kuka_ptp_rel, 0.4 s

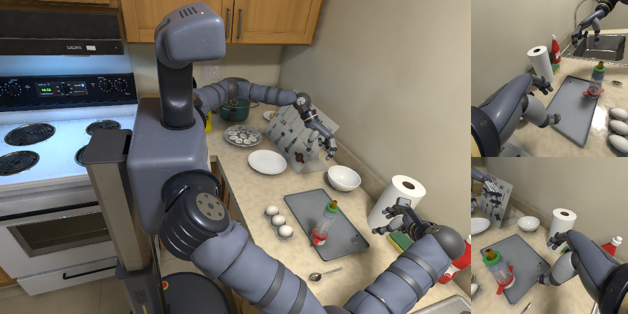R joints 58 36 -40 75 90 -68 -4, 639 -152 1137, -17 48 -86, 83 54 14, 68, tips 15 5 124, 24 88 125, 6 88 125, -10 41 65, -22 39 59. L joints 78 55 -77 92 107 -49 1, 584 173 1153, -14 -40 -91, -83 55 -12, 53, tips 15 -13 125, 24 -81 126, 6 -81 126, -10 -40 66, -22 -39 60. Torso joints 829. Base. Camera 50 -524 1719, 21 77 -61, 98 -20 9

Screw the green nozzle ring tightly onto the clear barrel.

R: PTP_REL {A1 -0.19, A2 0.04, A3 0.02, A4 0.01, A5 0.03, A6 0.10, A7 -0.14}
R: GRIP(67.8)
L: PTP_REL {A1 -4.20, A2 6.46, A3 0.16, A4 1.14, A5 -0.81, A6 8.28, A7 6.54}
L: GRIP(53.4)
SET_torso({t1 1.5})
